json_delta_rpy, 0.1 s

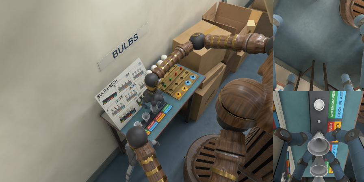R 557 174 86, 0 0 -100, -72 69 0, 48, tips 0 -34 179, 35 0 178, 0 34 179, -33 0 178. L 318 538 261, 0 0 -100, 0 -100 0, 195, tips 0 110 179, 110 0 179, 0 -110 179, -110 0 179. Base. Camera 52 723 1219, 48 -40 -78, -74 -66 -11

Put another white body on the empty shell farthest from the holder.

{"right": {"position": {"x": 0.0, "y": 0.0, "z": -0.9}, "grip": 0.17}}
